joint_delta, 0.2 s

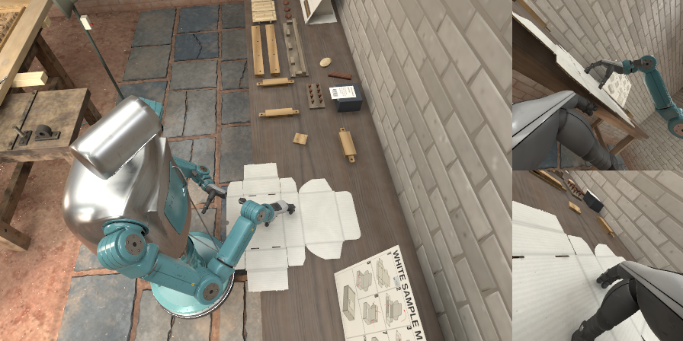R joints 38 12 -52 97 17 -72 26, 485 0 856, 2 1 -100, 87 50 3, 92, tips 15 -7 125, 21 101 126, 4 99 125. L joints -24 12 -8 89 123 -57 -40, 236 66 809, -9 -100 1, -100 9 0, 96, tips 15 12 123, 21 -106 124, 4 -106 125. Torso joints 337. Base. Camera 443 -566 2058, -2 55 -83, 100 -5 -6

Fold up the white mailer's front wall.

R499499497484507507494501t500503500i500499500m502506501 L500499484508501519497500t500500500m500501500 B500500500
